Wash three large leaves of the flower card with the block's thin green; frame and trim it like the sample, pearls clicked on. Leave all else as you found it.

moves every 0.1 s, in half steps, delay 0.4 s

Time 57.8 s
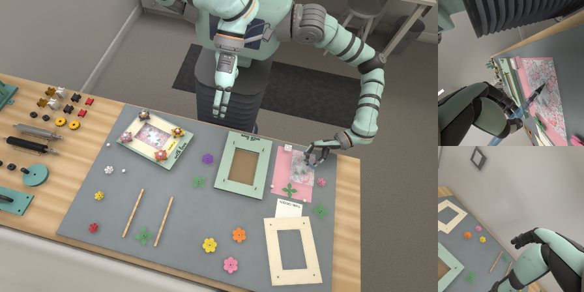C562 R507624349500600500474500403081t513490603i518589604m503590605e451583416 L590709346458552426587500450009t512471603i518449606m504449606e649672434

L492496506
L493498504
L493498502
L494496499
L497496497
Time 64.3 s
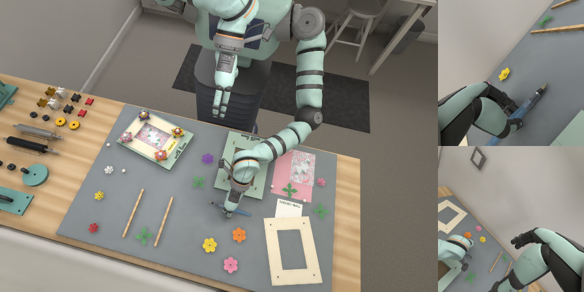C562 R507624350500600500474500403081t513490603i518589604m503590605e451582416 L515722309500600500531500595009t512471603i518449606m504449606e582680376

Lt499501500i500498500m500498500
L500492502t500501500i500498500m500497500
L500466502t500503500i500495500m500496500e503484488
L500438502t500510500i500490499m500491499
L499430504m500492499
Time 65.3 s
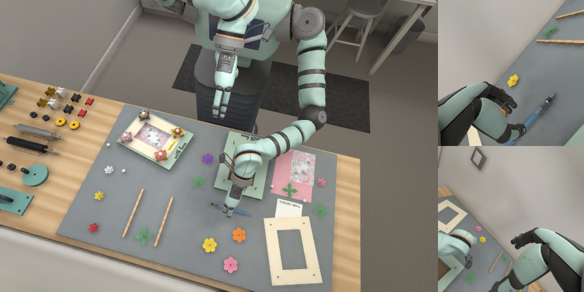C562 R507624350500600500474500403081t513490603i518589604m503590605e451582416 L515708309500600500531500595032t512483604i518438605m504438605e583675373

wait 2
Lt500502501i500498500
Lt500512502i500485499m499492500
Lt498529497i500472495m499478498
Lt499537491i500460487m500464492
Lt498534485m500461486
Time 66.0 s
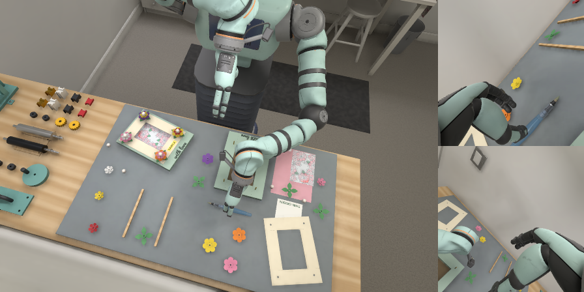C562 R507624350500600500474500403081t513490603i518589604m503590605e451582416 L515707309500600500531500595034t513484604i517437605m504437605e583675373

Lt501522486i500480488
Lt502510492i500491494
hold
Lt501502498
L512496509500506500500t500495504i500506505m500506505
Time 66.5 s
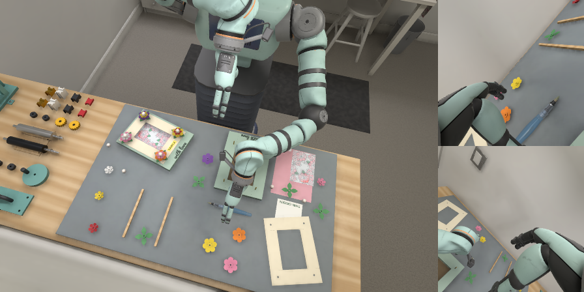C562 R507624350500600500474500403081t513490603i518589604m503590605e451582416 L515707309500600500531500595081t511525595i518394593m503394594e583675373

L533496523500520500500t500489508i500512509m500512509
L557496537500536500500t500489508i500514510m500512509
L581496549500548502500t500492505i500514509m500513508
L598496555500556502500t500496503i500513507m500513506
L605496559502560500500t500497502i500514505m500513504
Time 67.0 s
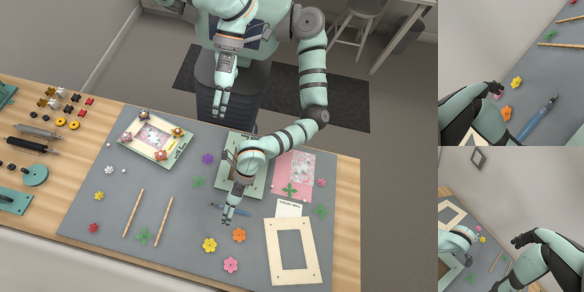C562 R506624349500600500474500403081t513490603i518589604m503590605e451582416 L519707311500600500537500593081t513526594i518395594m503395596e588675374

L604496561502562500500t500496503i500513503m500511502
L602496561502564500500t500494503i500509501m500511501
L602496561502564500500t500491503i500510500m500512500
L604496563502562500500t500488503i500510500m500511500
L604498561500562500500t500488502i500504500m500505500e555482553
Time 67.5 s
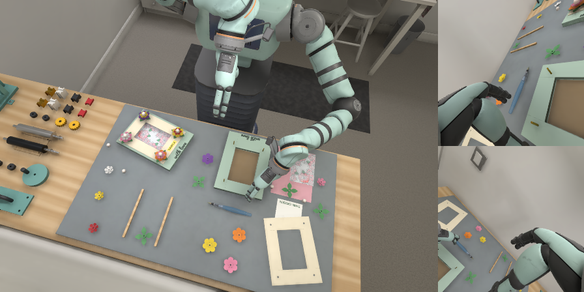C562 R507624350500600500474500403081t513490603i518589604m503590605e451583416 L545707325499600499579501561081t513517601i518417605m503415605e619673386

L604500561500564500500t499488501i500503500m500504500e544484548
L598510560502560500500t499490501i500499500m500501500
L590528553502554500500t500496501i500504500m500503500
L566542539502542499500t500499500i500501500m500501500
L534546521502522499500t500499499i500501500
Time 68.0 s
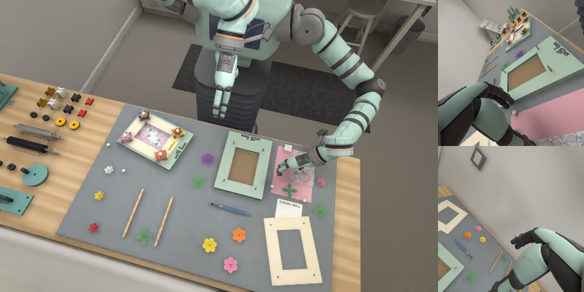C562 R507624350500600500474500403081t513490603i518589604m503590605e451583416 L574707342498600499600502506061t513501605i517428606m503428605e638667401

L510536509t500500499
Lt500497500
Lt500497500i500502500m500501500
Lt500489500i500507499m500503499
Lt500499500i500501500m500500499
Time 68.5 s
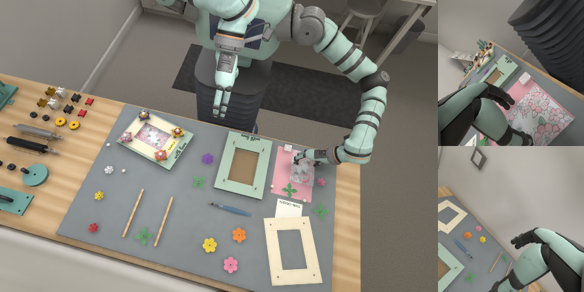C562 R507624349500600500474500403081t513490603i518589604m503590605e451583416 L588718350498600501597502476054t513496605i517429606m503430605e641669407

L500504502498500500500t500501500i500497500m500499500
L498514500t500503500i500496500
L498518500
L500514502
L500508508
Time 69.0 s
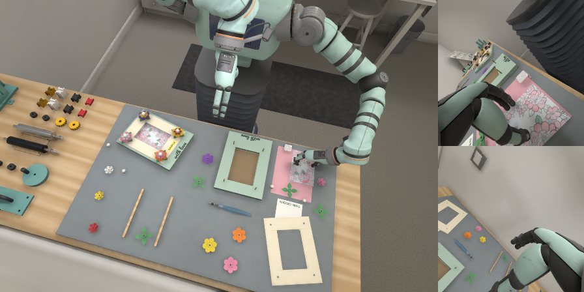C562 R507624350500600500474500403081t513490603i518589604m503590605e451583416 L588719350498600500597502476048t513491605i517431605m503430605e640669407

L501504519
L508502535500502500500
L513502549t503499500
L515502557m500499500
L515502564t504499500
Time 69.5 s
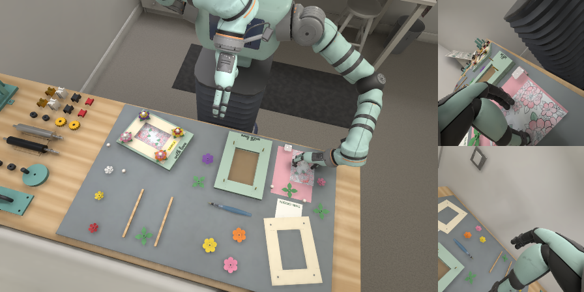C562 R507624350500600500474500403081t513490603i518589604m503590605e451583416 L588722351499600500597501476050t510493604i517430605m503430605e640671408

L513502555502502500500t504498500
L508502541
L504500526
L503496511t504499501m500500501
L501492504
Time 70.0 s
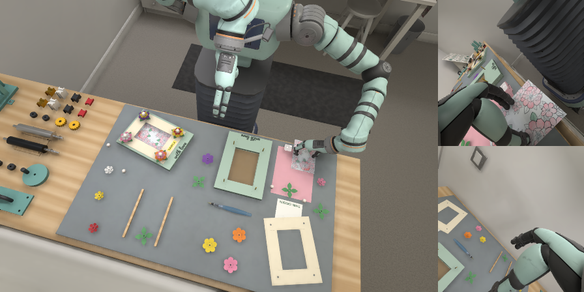C562 R507624350500600500474500403081t513490603i518589604m503590605e451583416 L592722365499600499597501475050t511492604i517429605m503429605e647667420

L499490504
L497484503t499500500
L497476503t498500499
L498478501t497501499
hold
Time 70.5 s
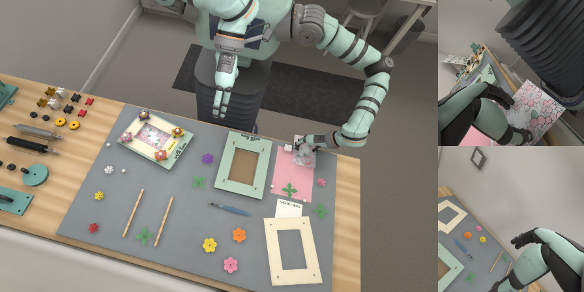C562 R507624349500600500474500403081t513490603i518589604m503590605e451583416 L593721368499600500597501475049t515491605i517429605m503429606e649665422

L500496502m500500499
hold
hold
L500496510t500505500i500495500m500495500
L500496515t500510500i500489500m500489500
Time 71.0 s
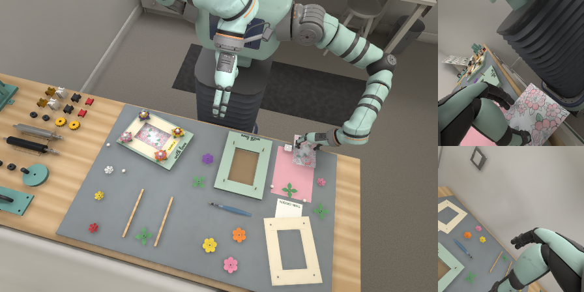C562 R507624350500600500474500403081t513490603i518589604m503590605e451583416 L593718368499600500597501475050t513492604i517429605m503429606e649663422

Lt500514500i500485500m500485500
L500498506t500517498i500484498m500483499
L500498508t501515496i500485495m500484496
L501498513t500512495i500491495
L502498517499498498500t500506496i500493496
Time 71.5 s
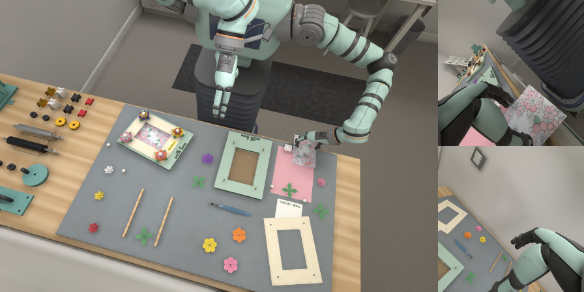C562 R507624350500600500474500403081t513490603i518589604m503590605e451583416 L593718369499600500597501475070t512501604i517418606m503419605e650662423

L502498517t500503498
L502496517e503502513
L502496517e501506513
L502500517e501502511
L502504517
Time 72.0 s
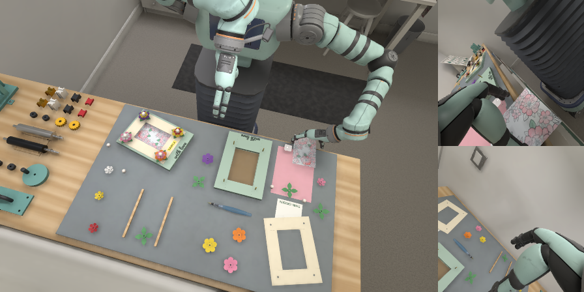C562 R507624350500600500474500403081t513490603i518589604m503590605e451583416 L594719372500600500597500476081t513517599i517406602m503403601e651661426

L500510515
L500516510500498498500
L500518506
L500518502500500500500
L498510501
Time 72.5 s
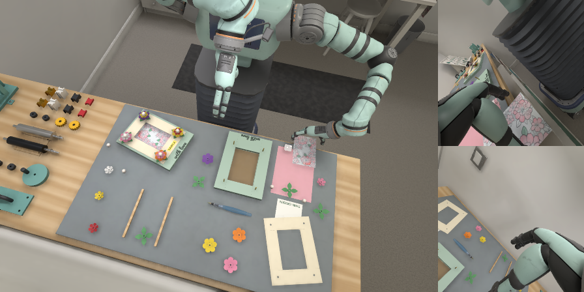C562 R507624350500600500474500403081t513490603i518589604m503590605e451583416 L595720376500600500597500476081t513518599i517405602m503403601e651662430

hold
hold
hold
L500498502t500495503i500508503m500505503
hold
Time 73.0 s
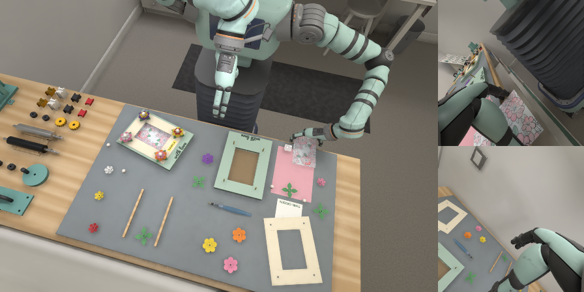C562 R507624349500600500474500403081t513490603i518589604m503590605e451583416 L595724377500600500597500476081t513518599i517405602m503403601e651665430

Lm500505503
Lt500494503m500505502
Lt500496502m500501500
Li500499500
Lt500497501m500499500
hold
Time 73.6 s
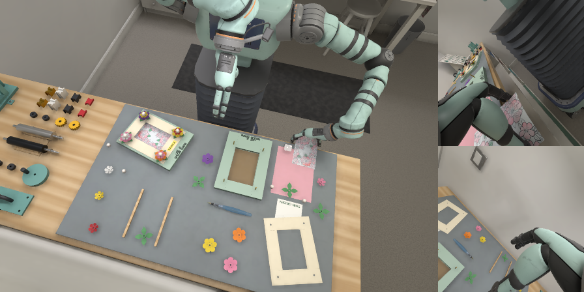C562 R507624349500600500474500403081t513490603i518589604m503590605e451583416 L595724377500600500597500476081t513514602i517415606m503409605e651665430

hold
L500494502
L500482502
L497466503
L494442500
L482422498
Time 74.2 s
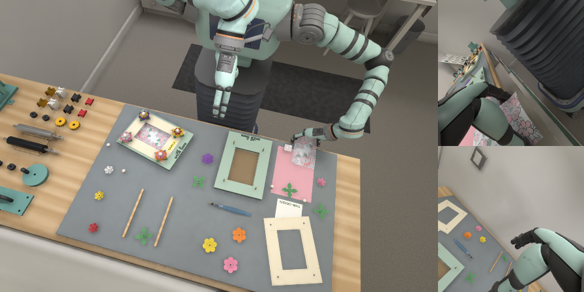C562 R507624350500600500474500403081t513490603i518589604m503590605e451583416 L595724377500600500597500476081t513511603i517413605m503409605e651665430

L448422487504502499500
L414432474506502500500
L393454467506500500500
L383474465506500500500e447542398
L379486464506500500500e431558398
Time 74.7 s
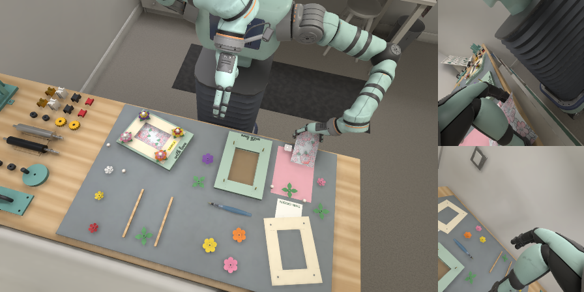C562 R507624350500600500474500403081t513490603i518589604m503590605e451583416 L592710376500600500597500476081t513511603i517413605m503409605e652655425

L377492465506500500500
L377496465506500500500
L376502467506500500500
L390518470506500500500
L409534475504500499500
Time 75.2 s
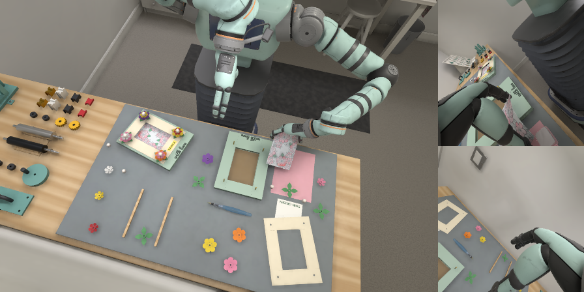C562 R507624349500600500474500403081t513490603i518589604m503590605e451583416 L562702366502600507597500475081t513511603i517413605m503409605e636663397

L448544487
L482542500
L497526503
hold
hold
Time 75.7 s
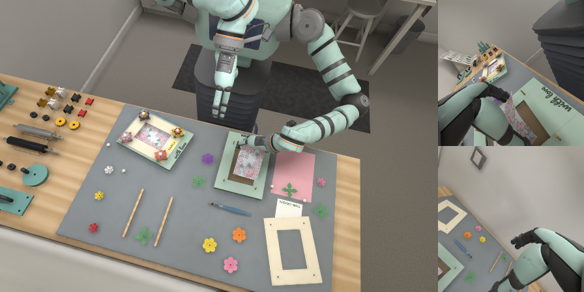C562 R507624349500600500474500403081t513490603i518589604m503590605e451582416 L534707358504599514597499475081t513511603i517413605m503409605e614672382

hold
hold
hold
L499500504493500502500
L499502506487500503500
